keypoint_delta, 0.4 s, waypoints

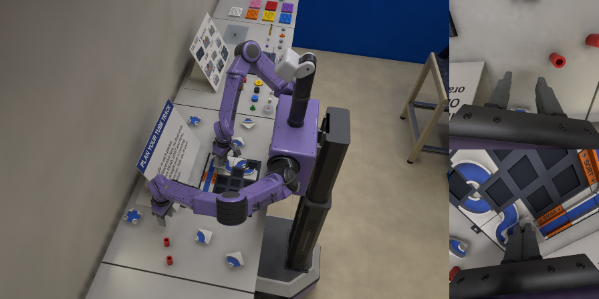R 31 1341 1186, 0 100 1, -59 1 -80, 6. L -195 1345 881, 1 100 0, -42 1 -91, 43. Base. Camera 1425, 2 73 69, 100 -3 0

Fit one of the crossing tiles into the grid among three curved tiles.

R500513397497501493503501502 L400517528499499499497499500 B500500500
